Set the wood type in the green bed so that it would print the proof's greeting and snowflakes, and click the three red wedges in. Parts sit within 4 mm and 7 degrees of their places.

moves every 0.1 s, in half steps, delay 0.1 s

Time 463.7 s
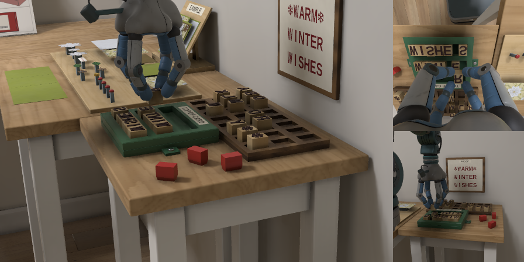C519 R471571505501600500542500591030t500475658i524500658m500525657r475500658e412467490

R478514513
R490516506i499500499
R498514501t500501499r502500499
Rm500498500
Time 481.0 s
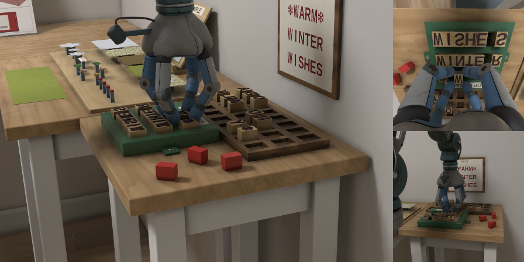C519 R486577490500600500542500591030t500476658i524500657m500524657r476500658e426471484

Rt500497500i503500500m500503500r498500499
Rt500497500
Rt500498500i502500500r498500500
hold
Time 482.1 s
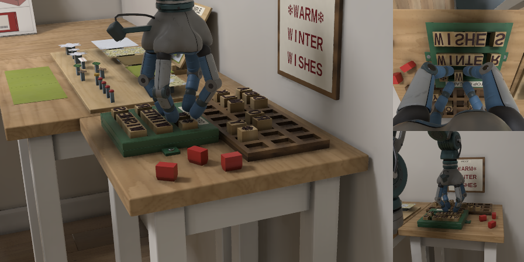C519 R486574490500600500542499591036t500472658i528500657m500527657r473500657e425471484

R513478520501500498500t500501500i499500500
R528486541501500496500t500508497i488500496m500488496r511500496
R542492561502500494500t500503500i497500500m500497500r502500500
R554496576502500494500t500511495i484500493m500484493r516500493
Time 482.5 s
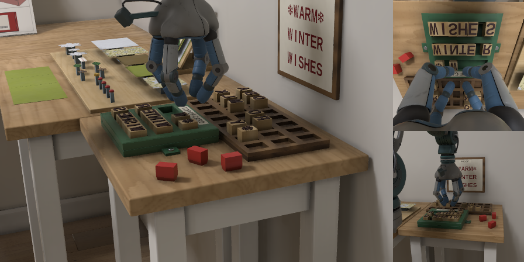C519 R492571498503600501542498591025t500477656i521500656m500521656r479500655e427471488

R560500584502500494500t500498501i502500501m500503501r497500501
R564500587502500494500i504500502m500504502r497500502
R562500587503500495500t500495503
R556500579503502495500
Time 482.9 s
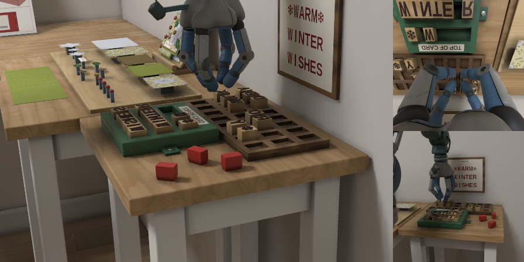C519 R505570517506600502542495591028t500476657i523500657m500523657r478500656e437477499

R548500569502502494500r498500501
R538502552
R524502533
R514504518
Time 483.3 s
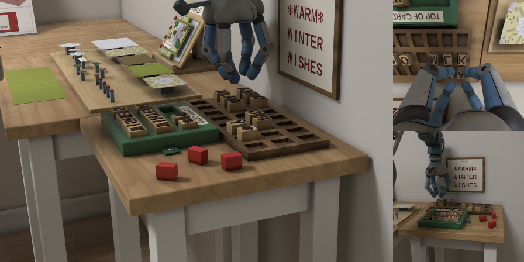C519 R514571529508600503543494590029t500476657i524500658m500524657r476500657e443483506

R506504510
R503502503
R502500501
hold
R500502500
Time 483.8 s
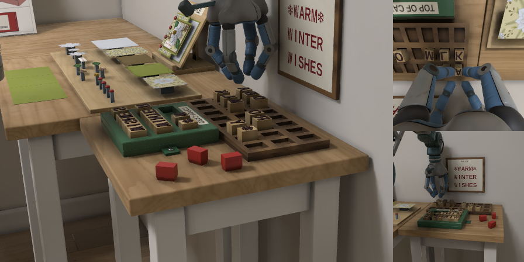C519 R515571530509600503543494590029t500476658i524500658m500524657r476500657e444484507

hold
hold
hold
R500514500
R501528498
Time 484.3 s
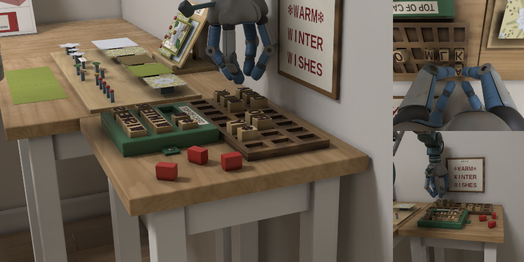C519 R515572530509600503543493590029t500476658i524500658m500524657r476500657e444484507

R501530498
R500526500
R500518500
R498514499
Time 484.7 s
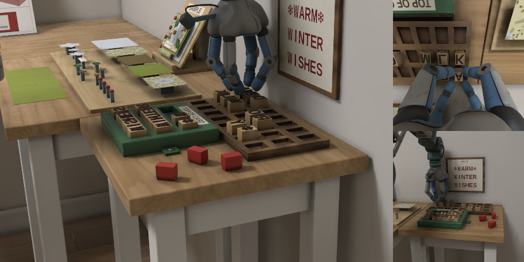C519 R515578530509600503543494590029t500476658i525500658m500524657r476500657e446486508

hold
R500502500m500499500
Ri499500500r501500500
hold
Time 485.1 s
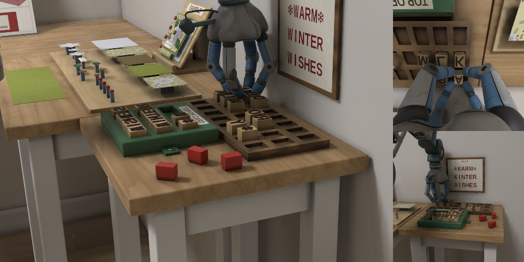C519 R514579530509600503543494590030t500476658i525500658m500525658r475500658e446486508

R500498500
R500484500i499500499
R498468499m500498499
R491462494
R484464483
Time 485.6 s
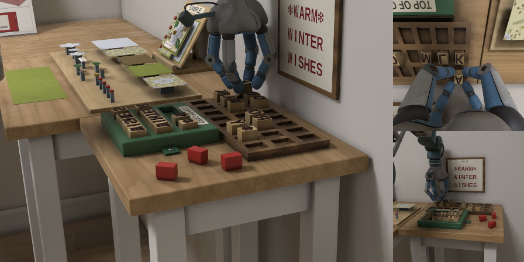C519 R514574529509600503543493590030t500476658i525500657m500525658r475500658e444483507

R468476467r502500499
R450488454499498502500
R441494443i499500500m500498499
R434498437
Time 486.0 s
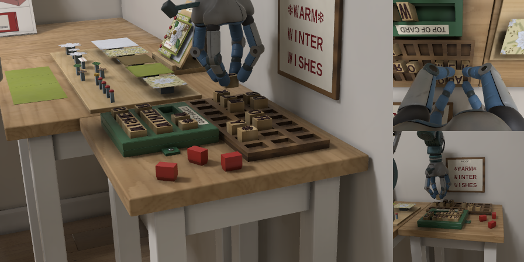C519 R504570520509600503542494591030t500476658i525500657m500525658r475500657e435476500

R431500434
R431500434
R437504440i498500500
R445508448
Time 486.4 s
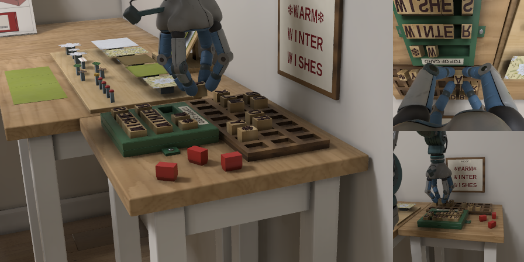C519 R490571506509600503542493591030t500476658i525500658m500524657r475500657e423470491

R457510460
R470512471
R484512483r502500500
R492512492i498500499
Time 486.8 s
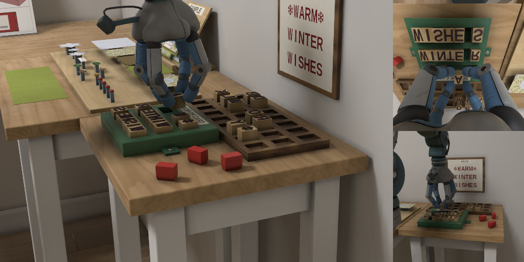C519 R483573499508600503542494591030t500476658i524500658m500524657r475500658e418468487

R497508497
hold
R500502500r503500499
Ri499500499
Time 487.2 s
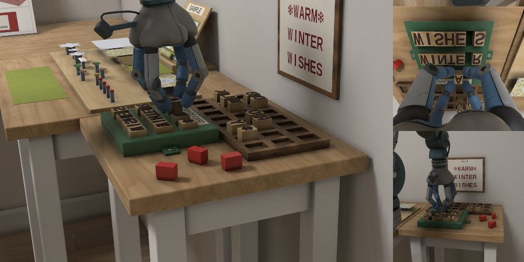C519 R482574499508600503542494591030t500476658i524500658m500524657r475500658e419468487

hold
Rm500498500
Rt500500499r503500498
hold
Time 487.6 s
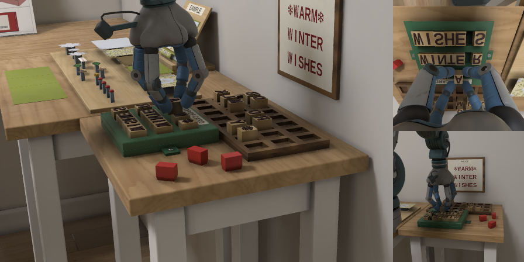C519 R482574499508600503542494591030t500476657i525500657m500524658r476500658e419468487

hold
Rm500498499
Ri498500499r502500499
Rt500500501
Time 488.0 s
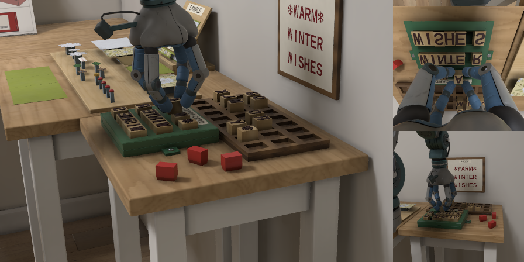C519 R482574499508600503542494591030t500475657i525500657m500524658r476500657e419468487

R501500498500496500500t500501500i496500499m500495498r503500499
R499500498500494500500t500503499i494500498m500492497r506500498
R499502498
R500506500m500494498
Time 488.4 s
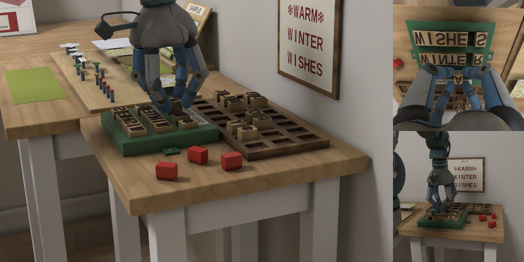C519 R482575498508600503539494592028t500476657i523500657m500523657r476500657e419468487

R500508500t500501499i496500498m500495498r505500498
R500508500r504500498
R500508500
R500506500t500501500i497500499
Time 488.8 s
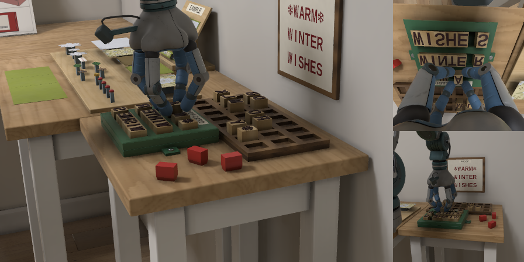C519 R482576498508600503539494592028t500476656i523500657m500523657r476500657e420469487

hold
hold
hold
Ri498500499m500498499r503500499
Rt500500499i499500500m500499500r501500500
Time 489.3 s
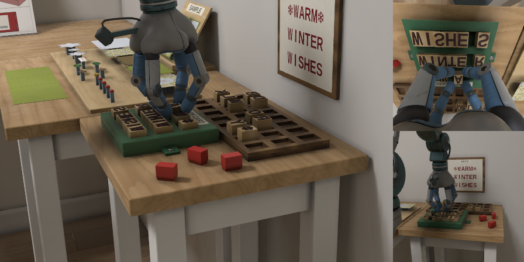C519 R482577498508600503539494592029t500476657i524500657m500523657r476500657e420469487

Rt500498500i502500500m500502500r498500500
hold
hold
Ri501500500m500502500
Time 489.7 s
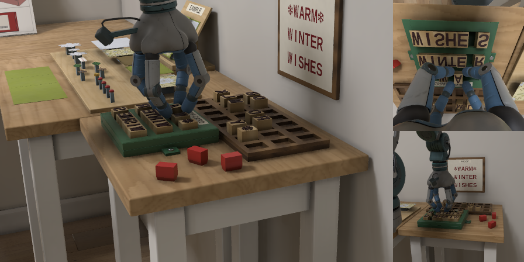C519 R482577498508600503539494592032t500474657i525500657m500525657r474500657e420469487

Ri502500500m500502500r499500500
Rt500499500m500502500
hold
hold
R500494500
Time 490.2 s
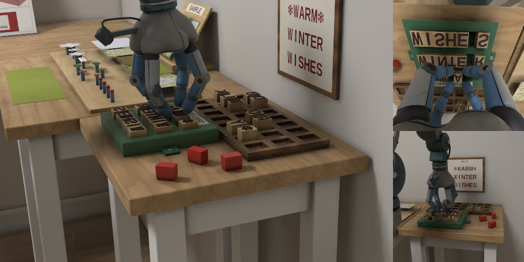C519 R482577498508600503539494592035t500473657i527500657m500527657r473500657e420469487

R500482500
R509474498
R525476490499502502500
R546482483499502504500t500501500i497500499m500496499r503500499
